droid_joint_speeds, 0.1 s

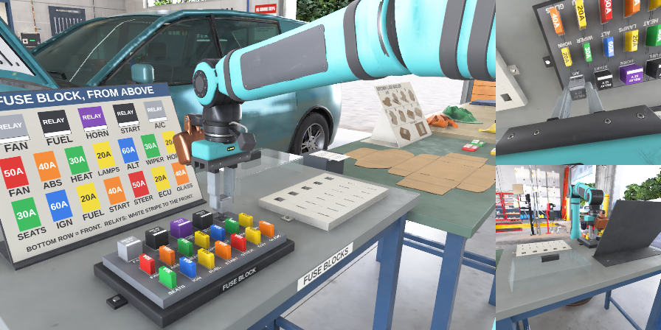R joints 21 -8 110 0 77 -11, 540 -188 74, 0 0 -100, 18 98 0, 27. Camera 123 389 354, 51 -81 -28, -85 -53 1

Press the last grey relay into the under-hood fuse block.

[0.01, 0.01, 0.02, 0.00, -0.02, -0.01, 1.00]
